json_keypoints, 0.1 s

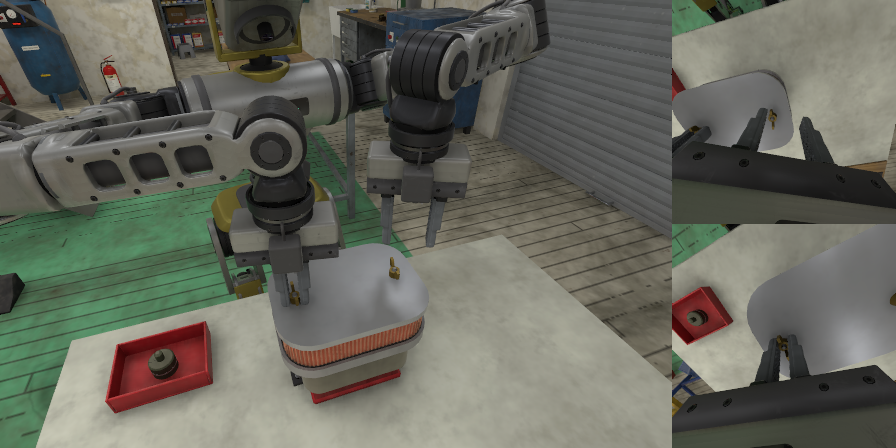R 423 -98 185, 0 0 -100, 33 95 0, 13. L 433 64 228, 0 -1 -100, 57 82 -1, 45. Base. Camera 734 -176 521, -74 33 -59, 43 90 -3
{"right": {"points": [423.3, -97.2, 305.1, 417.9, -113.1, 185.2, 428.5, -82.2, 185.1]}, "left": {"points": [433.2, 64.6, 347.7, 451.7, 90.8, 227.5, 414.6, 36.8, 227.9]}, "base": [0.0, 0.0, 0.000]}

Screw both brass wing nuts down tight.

{"right": {"points": [423.4, -96.9, 305.2, 417.7, -105.8, 185.2, 428.6, -89.0, 185.1]}, "left": {"points": [420.0, 98.4, 359.7, 433.1, 127.1, 239.4, 404.9, 68.0, 240.1]}}
